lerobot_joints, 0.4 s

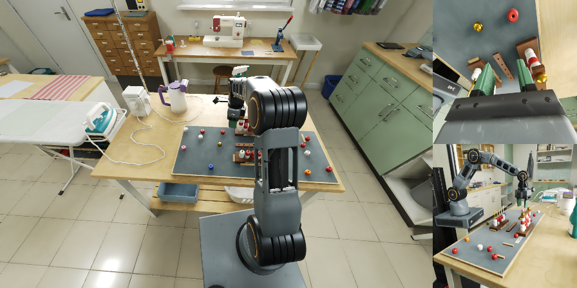R joints 2 32 86 0 62 -66, 567 -23 146, -1 -1 -100, 90 -44 0, 44. Torso joints 510. Base. Camera 16 154 672, 63 -10 -77, -16 -99 0
{"j1.pos": 2.5, "j2.pos": 31.8, "j3.pos": 86.4, "j4.pos": -0.4, "j5.pos": 62.3, "j6.pos": -66.3, "grip.pos": 46, "t1.pos": 509.6, "forward.pos": 0.0, "left.pos": 0.0, "turn_left.pos": 0.0}

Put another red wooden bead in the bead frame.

{"j1.pos": -1.7, "j2.pos": 45.9, "j3.pos": 75.4, "j4.pos": -0.2, "j5.pos": 58.5, "j6.pos": -57.4, "grip.pos": 46, "t1.pos": 509.7, "forward.pos": 0.1, "left.pos": 0.0, "turn_left.pos": 0.0}
